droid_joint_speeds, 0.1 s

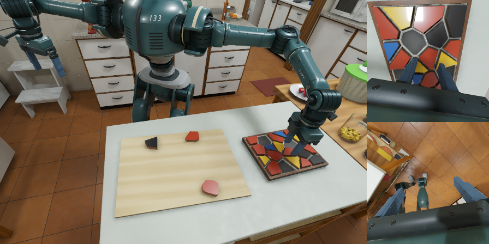R joints 108 63 -93 118 -77 98 -125, 385 -263 1082, 0 0 -100, 0 -100 0, 110. L joints 81 105 -94 84 -87 78 90, 250 665 936, -1 1 -100, 92 38 0, 46. Torso joints 422. Base. Camera 792 432 1441, -68 -24 -69, -37 93 5

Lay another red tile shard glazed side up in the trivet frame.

[0.00, 0.00, 0.00, -0.01, 0.00, 0.00, 0.00, 0.00, -0.03, -0.24, 0.20, 0.27, -0.09, 0.15, 0.38, 0.48, 0.000, 0.000, 0.000, 0.00]
